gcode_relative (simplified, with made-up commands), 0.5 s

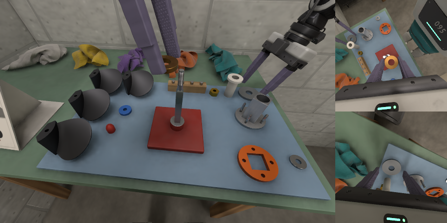R 545 -304 45, -5 32 -95, -99 -16 0, 88. L 371 3 243, -15 -29 -95, -90 44 0, 49. Base. Head 0 48. Camera 149 0 354, 67 0 -74, 0 -100 0

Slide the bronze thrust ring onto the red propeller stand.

T2 G91 G1 X12.3 Y-30.2 Z-4.9 A0.1 B0.3 C5.1 S39.6
